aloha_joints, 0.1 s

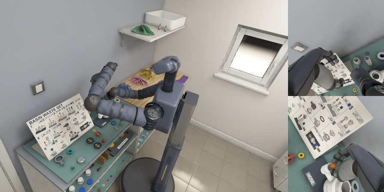R joints 45 12 -54 103 22 -89 40, 533 25 150, 0 0 -100, 94 34 0, 12, tips 15 34 124, 24 61 125, 6 60 125, -10 43 56, -22 42 51. L joints 100 24 -77 102 67 -96 74, 544 33 387, 0 0 -100, -100 0 0, 47, tips 15 -16 124, 24 -78 125, 6 -77 125, -10 -40 66, -22 -39 59. Torso joints 721. Base. Camera -96 983 1131, 23 -79 -57, -92 -37 14
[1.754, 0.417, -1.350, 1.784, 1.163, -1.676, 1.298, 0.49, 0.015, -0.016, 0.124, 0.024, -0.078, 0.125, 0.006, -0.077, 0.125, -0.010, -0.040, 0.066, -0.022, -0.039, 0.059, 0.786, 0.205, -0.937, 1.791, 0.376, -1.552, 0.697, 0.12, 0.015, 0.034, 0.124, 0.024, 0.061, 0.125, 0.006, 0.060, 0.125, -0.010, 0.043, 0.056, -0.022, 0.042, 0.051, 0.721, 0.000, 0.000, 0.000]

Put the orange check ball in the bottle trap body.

[1.754, 0.417, -1.350, 1.784, 1.163, -1.677, 1.298, 0.49, 0.015, -0.016, 0.124, 0.024, -0.078, 0.125, 0.006, -0.077, 0.125, -0.010, -0.040, 0.066, -0.021, -0.039, 0.059, 0.773, 0.206, -0.945, 1.784, 0.364, -1.534, 0.698, 0.00, 0.016, 0.041, 0.122, 0.024, 0.057, 0.124, 0.006, 0.056, 0.124, -0.010, 0.043, 0.056, -0.022, 0.042, 0.051, 0.721, 0.000, 0.000, 0.000]
